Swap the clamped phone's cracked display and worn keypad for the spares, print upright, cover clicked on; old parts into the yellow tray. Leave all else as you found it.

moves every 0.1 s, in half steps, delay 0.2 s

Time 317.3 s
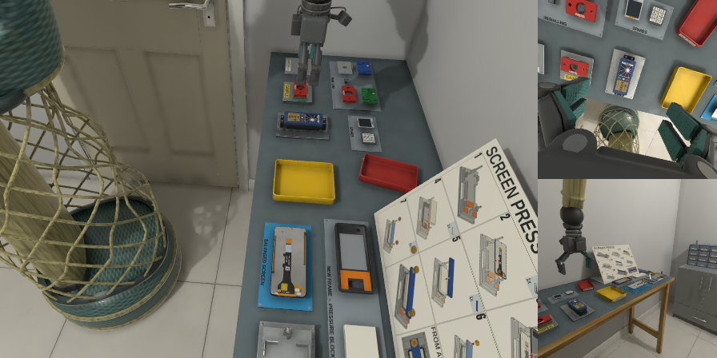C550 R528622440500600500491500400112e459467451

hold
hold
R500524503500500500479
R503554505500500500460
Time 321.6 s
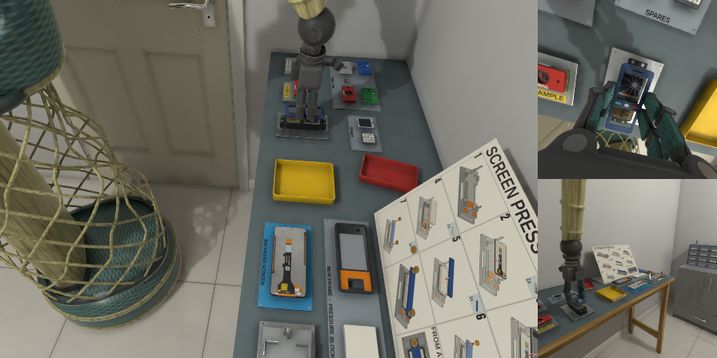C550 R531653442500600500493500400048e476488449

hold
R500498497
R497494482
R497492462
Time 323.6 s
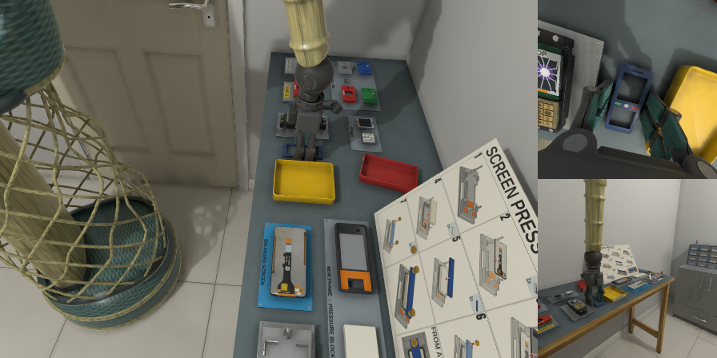C550 R529667416500600500493500400054e490496426

hold
R500482500
R499460502
R503446513500502497500
R510444529499502492500
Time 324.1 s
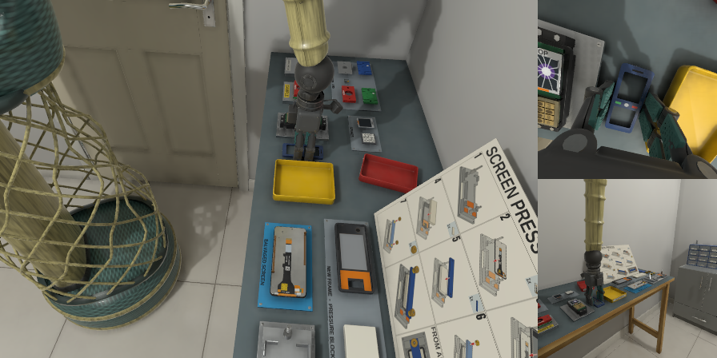C550 R529666416500600500494500400054e490494426

R521458553499500486500
R530476574499498482500
R532490578498500480500
R530498574498500483500
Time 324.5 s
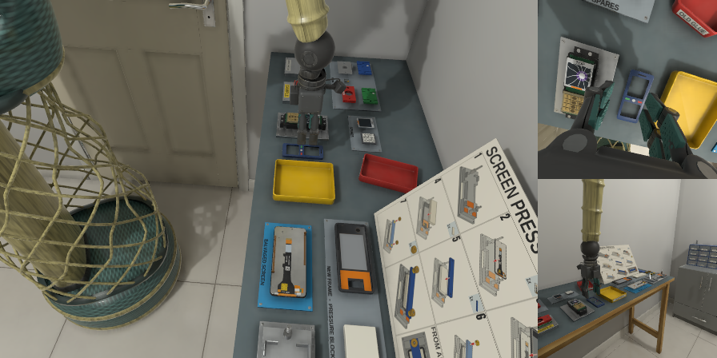C550 R531655423506600500493500400054e484486431

R520502558499500489500
R516502541499500492500
R511504524
R504508514
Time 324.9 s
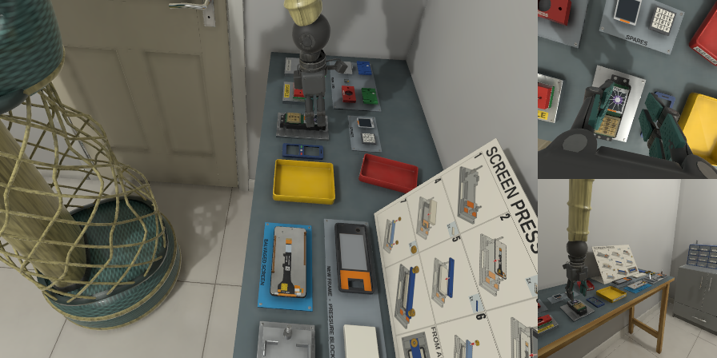C550 R538654438518598498493500400054e479487443

R502508507501500498500
R500504503
R500502500
hold
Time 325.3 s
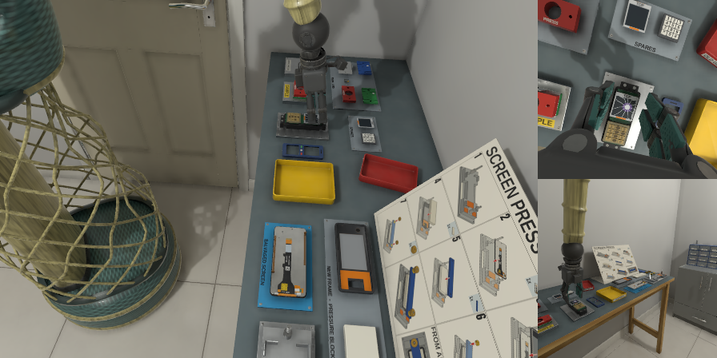C550 R539655442520598498493500400054e478489446

hold
hold
R500504500
R500510500
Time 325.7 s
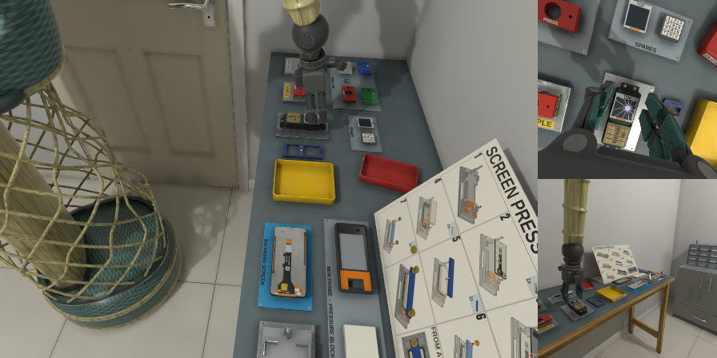C550 R539656442520598499493500400054e478489445

R500514500
R500512500
R497506500
R497502500
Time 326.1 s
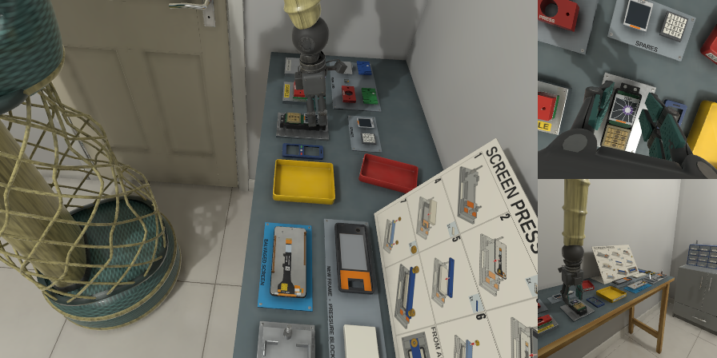C550 R540658442520598499493500400054e479491445

hold
R500500500500498500483
hold
hold
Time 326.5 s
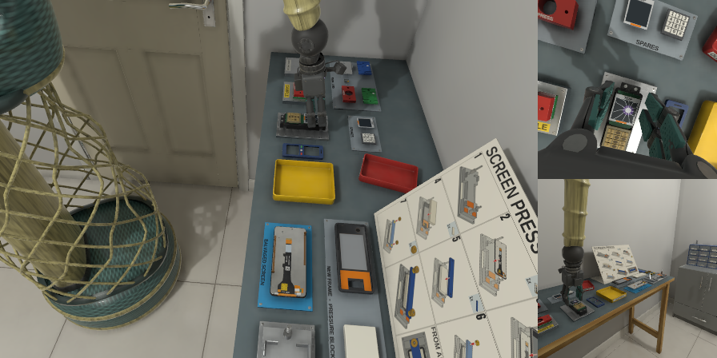C550 R539658442520598499493500400054e480491445

hold
hold
hold
R498488499500500500495
R498478493
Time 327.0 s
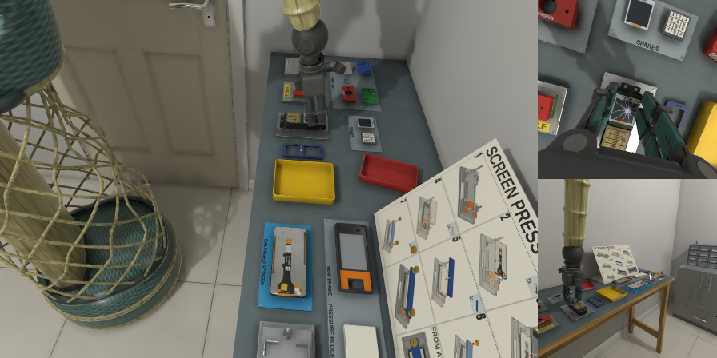C550 R539658442520598499494500400040e480491444

R496476466
R496480435
R494488413
R493496401
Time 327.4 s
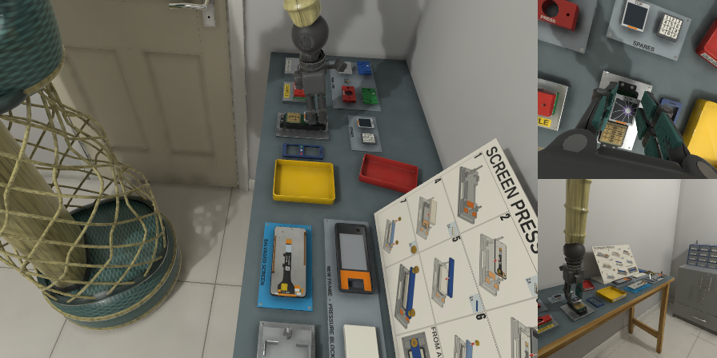C550 R539655439521598499494500400040e480488442

R492498398
R491498400
R491500400
R491502403
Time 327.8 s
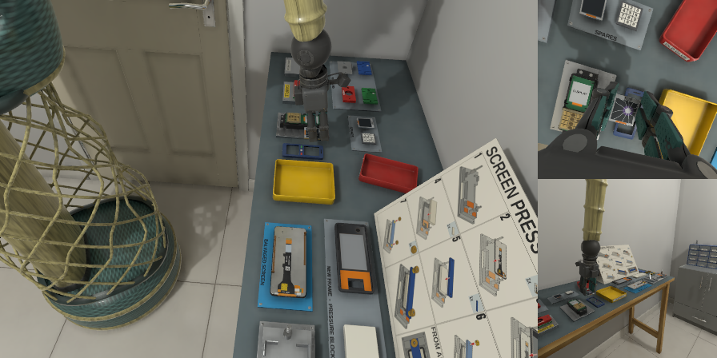C550 R538653418521598499494500400040e486483420

R492504408
R493506422499498502500
R494510444
R495512462
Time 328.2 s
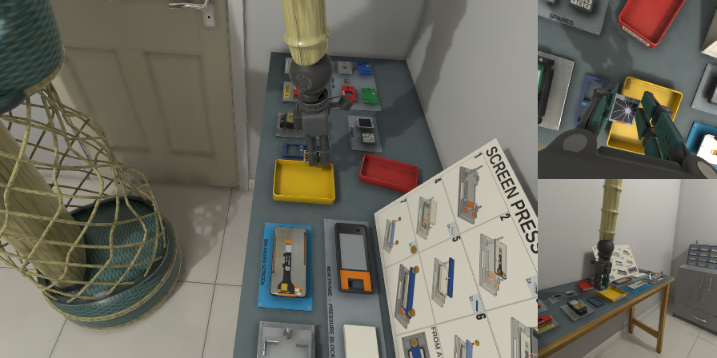C550 R536654397521598499494501400040e490482398

R496512479
R499512492
R500508497
hold
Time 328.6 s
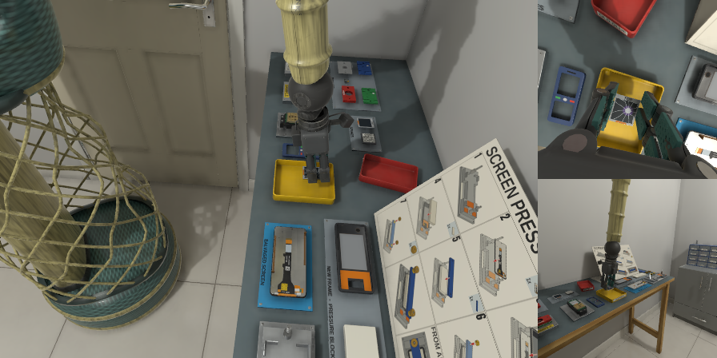C550 R535657388520598499495500400040e492484389

hold
hold
hold
hold
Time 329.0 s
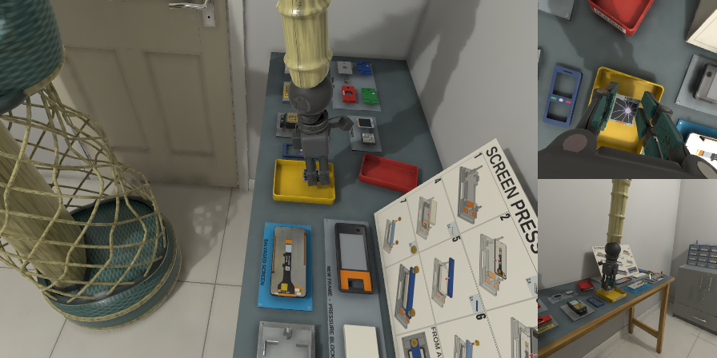C550 R535658387520598499495500400040e492485388

hold
R499498502
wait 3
R500512503501502498500
R500524503
R502528501
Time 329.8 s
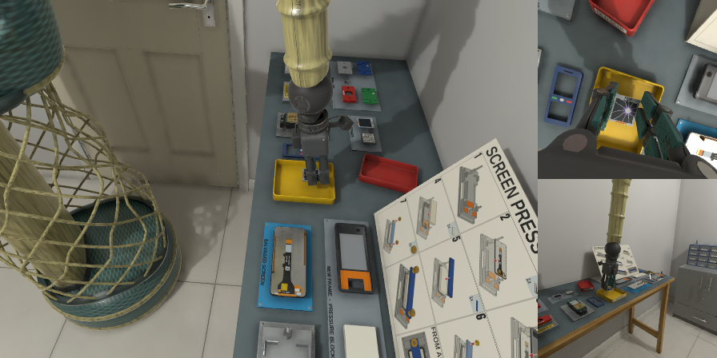C550 R535658387520598499495500400040e492485388

R502526501
R499520502
R499512502
R499506502
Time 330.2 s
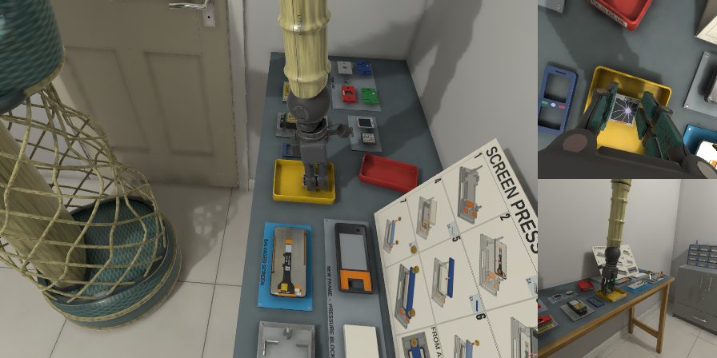C550 R535664388520598499494500400040e495490387

R497504500500502500510
hold
hold
R500500500
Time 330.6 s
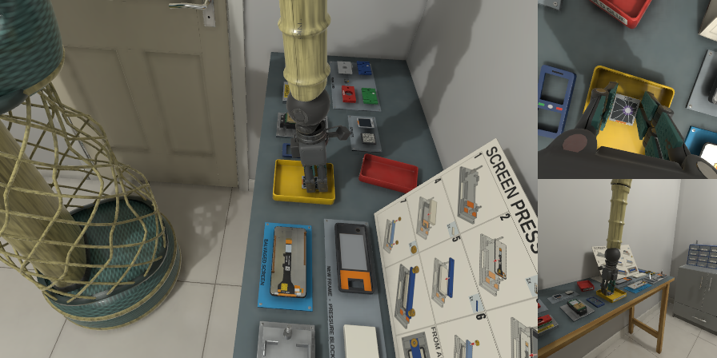C550 R535665388521598499493500400049e496491387

hold
hold
R500494500
R500486500
R500476503
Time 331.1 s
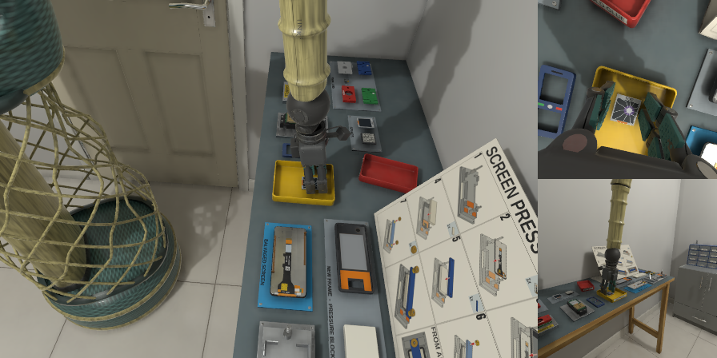C550 R535665388520598499493500400050e496492387

R505468509
R520458529
R535456549500498500500
R553466568
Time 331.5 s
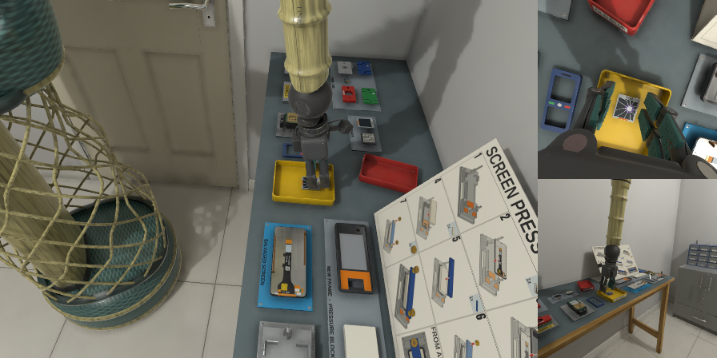C550 R536660389521598499493501400050e494488388

R561480580e486510615
R564492586498498499500e487524621
R563498584e488532606
R563500584
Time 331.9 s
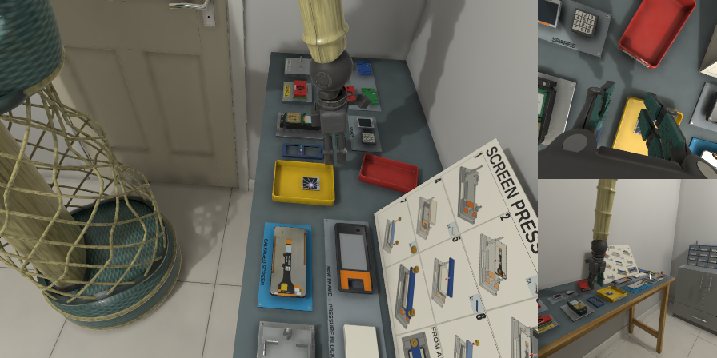C550 R548653404521598499494501400050e491485407

R564500583500498500504
R566498584
R564500586
R563502582500498497500
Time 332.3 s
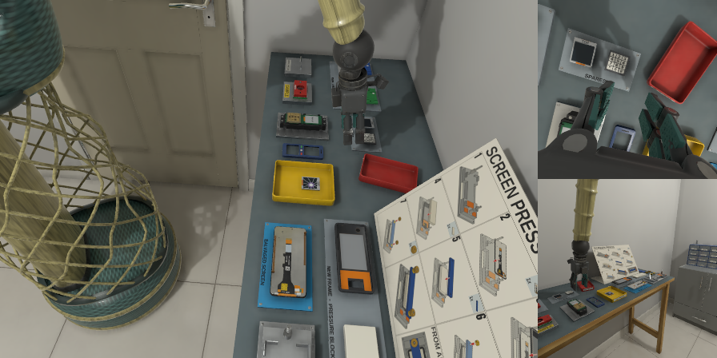C550 R562654422520598499495500400054e488493430

R558506575
R548512562
R535516546
R523518526
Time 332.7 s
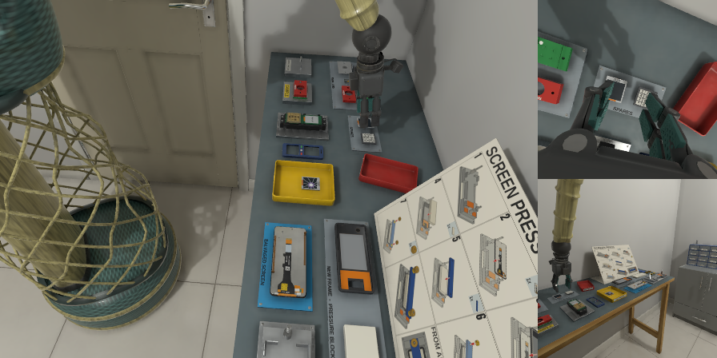C550 R575655439521598499496500400054e485505445

R511518514
R505514507
R502510501
R500508500
